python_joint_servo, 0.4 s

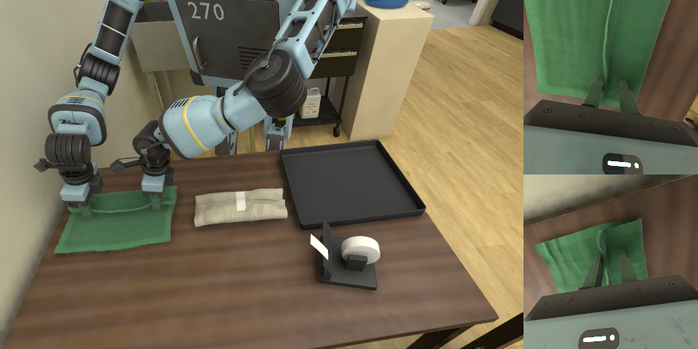R joints 41 26 -38 81 23 -91 -85, 480 -289 25, 7 -20 -98, -92 -40 1, 27. L joints 78 -6 -110 66 67 -53 16, 404 -125 27, 9 -21 -97, -92 -39 0, 28. Torso joints 489. Base. Camera 802 310 623, -68 -22 -70, -29 96 -2
right.servo_j([0.716, 0.451, -0.667, 1.416, 0.410, -1.590, -1.479])
right.gripper.move(0.027)
left.servo_j([1.360, -0.113, -1.921, 1.154, 1.166, -0.922, 0.287])
left.gripper.move(0.028)
torso.move(0.489)
base.move(0.000, 0.000, 0.000)

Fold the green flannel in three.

right.servo_j([0.741, 0.449, -0.664, 1.434, 0.420, -1.630, -1.479])
right.gripper.move(0.031)
left.servo_j([1.392, -0.091, -1.899, 1.194, 1.178, -0.947, 0.288])
left.gripper.move(0.032)
